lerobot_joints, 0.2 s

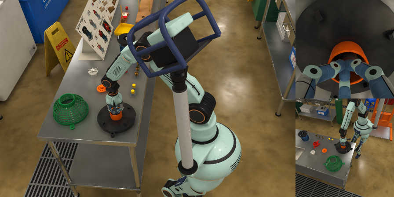R joints -12 31 108 -3 35 -1, 454 98 887, 0 0 -100, 97 26 0, 0, tips 0 -7 147, 6 3 147, -6 3 148. Torso joints 283. Base. Camera -429 855 2169, 45 -53 -72, -80 -60 -5
{"j1.pos": -11.8, "j2.pos": 30.7, "j3.pos": 107.5, "j4.pos": -3.0, "j5.pos": 34.6, "j6.pos": -0.6, "grip.pos": 0, "thumb_x.pos": 0.0, "thumb_y.pos": -7.0, "thumb_z.pos": 146.9, "index_x.pos": 5.5, "index_y.pos": 2.8, "index_z.pos": 147.5, "middle_x.pos": -5.5, "middle_y.pos": 3.1, "middle_z.pos": 147.7, "t1.pos": 283.0, "forward.pos": 0.0, "left.pos": 0.0, "turn_left.pos": 0.0}

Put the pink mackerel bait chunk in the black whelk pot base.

{"j1.pos": -11.8, "j2.pos": 28.9, "j3.pos": 107.6, "j4.pos": -2.9, "j5.pos": 36.4, "j6.pos": -0.7, "grip.pos": 3, "thumb_x.pos": 0.0, "thumb_y.pos": 5.3, "thumb_z.pos": 140.2, "index_x.pos": -11.0, "index_y.pos": -5.8, "index_z.pos": 136.9, "middle_x.pos": 10.8, "middle_y.pos": -6.4, "middle_z.pos": 137.0, "t1.pos": 283.0, "forward.pos": 0.0, "left.pos": 0.1, "turn_left.pos": 0.0}
